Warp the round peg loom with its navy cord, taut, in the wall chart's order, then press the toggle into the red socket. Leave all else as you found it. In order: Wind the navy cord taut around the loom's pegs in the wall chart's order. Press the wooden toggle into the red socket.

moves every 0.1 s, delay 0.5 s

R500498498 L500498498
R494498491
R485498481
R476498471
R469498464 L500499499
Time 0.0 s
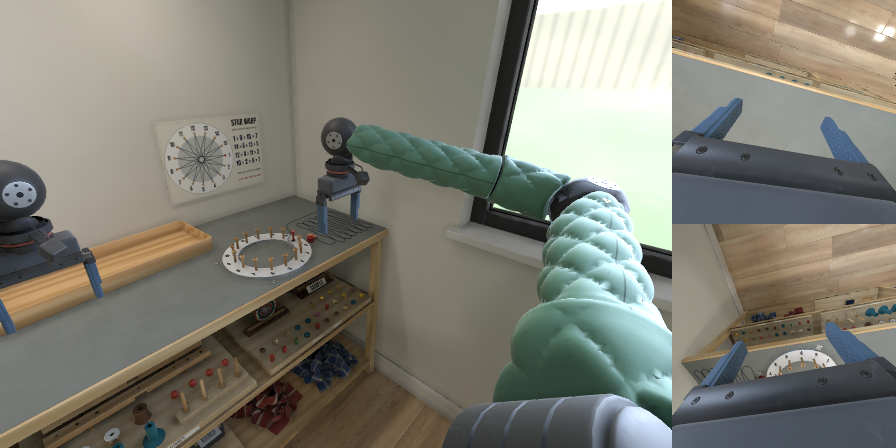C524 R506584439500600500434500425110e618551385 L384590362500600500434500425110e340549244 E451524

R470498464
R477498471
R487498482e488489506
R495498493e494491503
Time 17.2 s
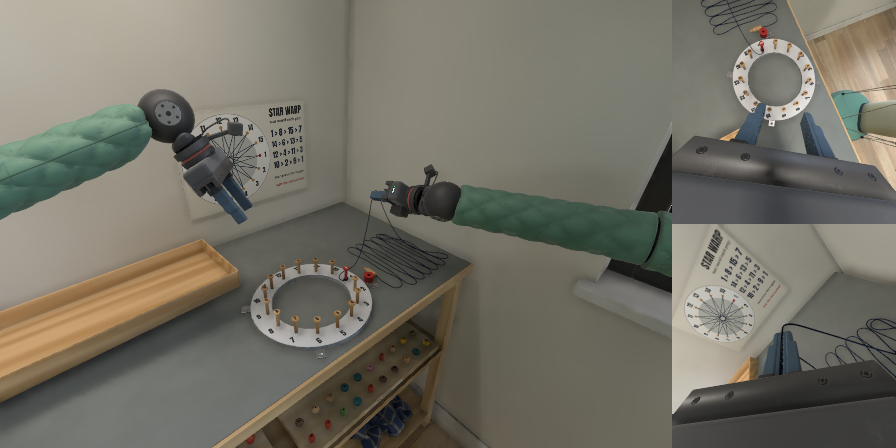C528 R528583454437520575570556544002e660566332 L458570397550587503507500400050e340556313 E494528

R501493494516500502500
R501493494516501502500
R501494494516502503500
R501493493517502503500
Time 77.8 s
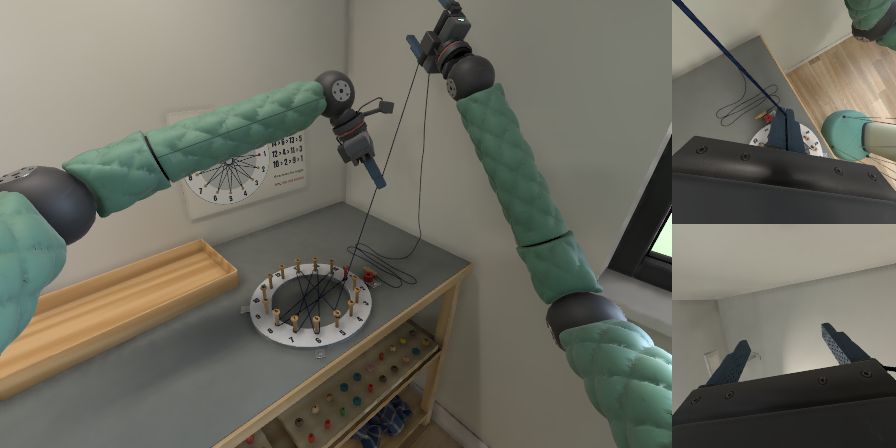C528 R550478467465442574475582552100e613602354 L529564420550587497495500400000e400545352 E494528

hold
hold
hold
hold
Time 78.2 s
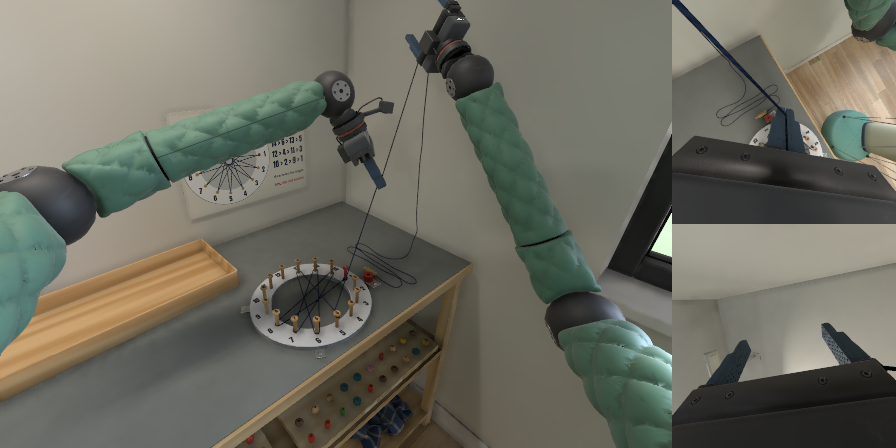C528 R550478467465442574475582552100e613602354 L529564420550587497495500400000e400545352 E494528

L497499500
R500497495e498501500 L486501504501498500500
R503497492e501502498 L471504508501496500500
R506497489500500499500e506502496 L455507511500495500500
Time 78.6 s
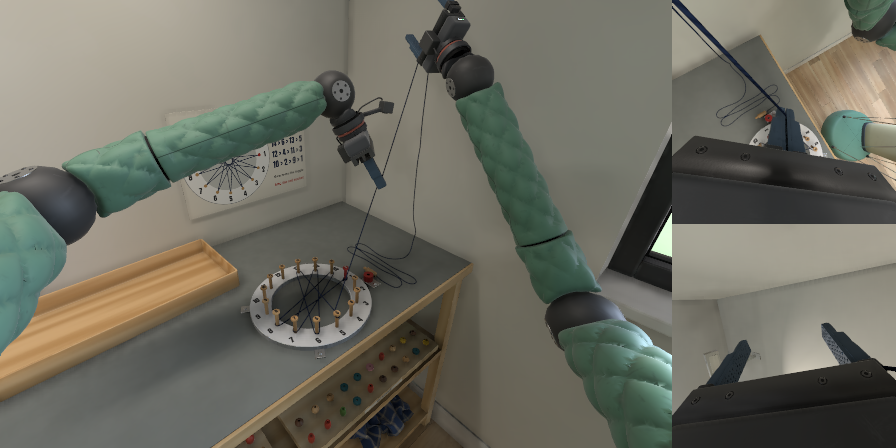C528 R550478467465442574475582552100e613602354 L529564420550587497495500400000e400545352 E494528

R508496487e510501495 L445510513500495500500
R511496484e513502494 L437513514500494500500
R512495482e514502493 L436516512500494500500
R513496481e515502492 L436520509500494500500
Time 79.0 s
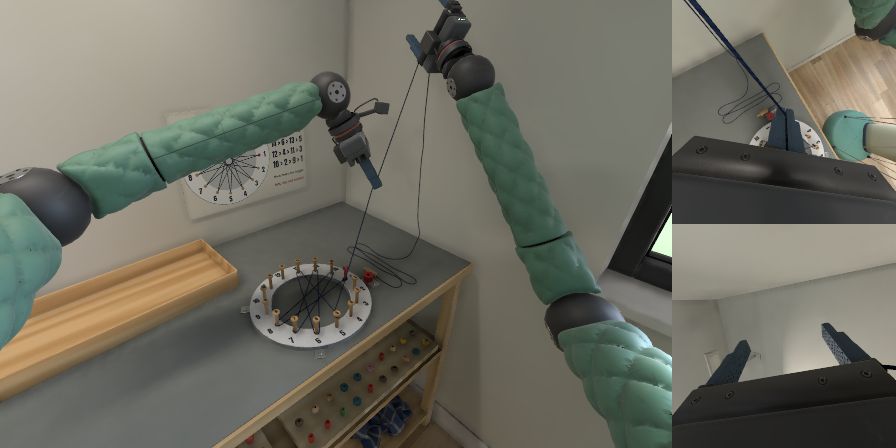C528 R550478465465442574475582552100e613603353 L522565423550587499498501400000e395546350 E494528

R513497481e515502491 L437524505500494500500
R511500480e512506491 L437530502500495500500
R506501480e508508492 L442532498500496500500
R501507480e504513492 L448534494500497500500
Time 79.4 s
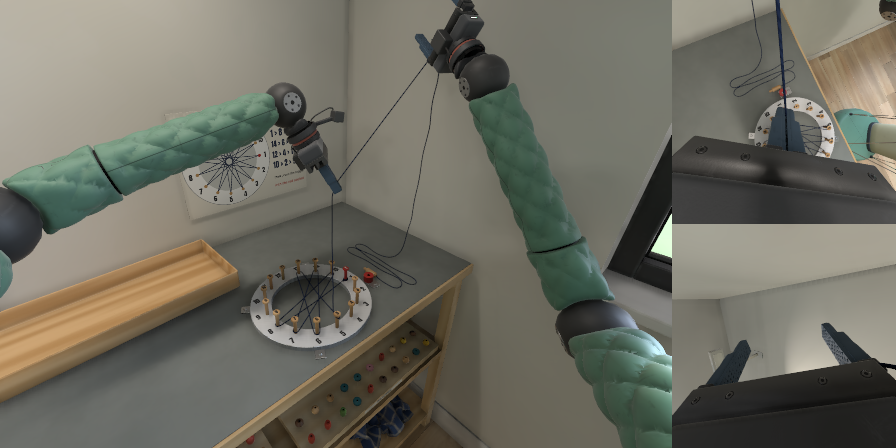C528 R556477459465443574476582552100e619604350 L497571429550587504506501400000e378550343 E494528

R497512480e500518491 L457533493500497500500
R493517480e495523491 L474534493
R490520480e492525491 L489534495
R490522482e491526490 L499538497
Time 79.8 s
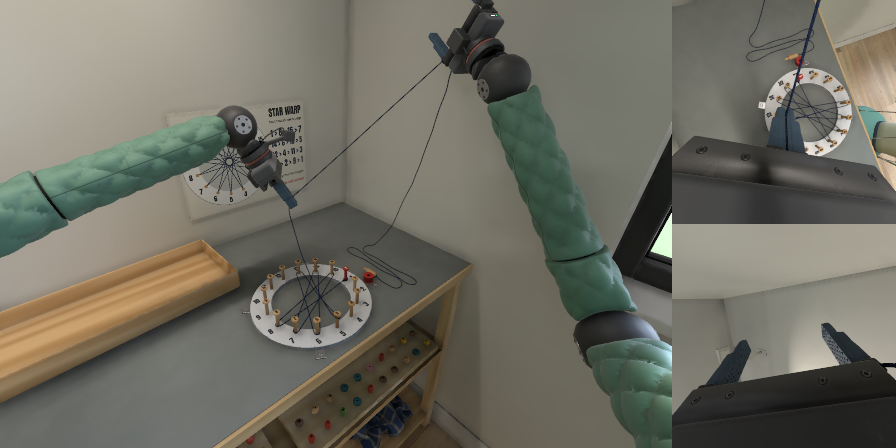C528 R561478452465443574475582552100e624607346 L471584430550586508514501401000e361558332 E494528

R491521482e492526489 L503542497
R495518483e495522489 L504540497
R500514483e500518488 L506534500500501500500
R506507484e506510489 L513520507
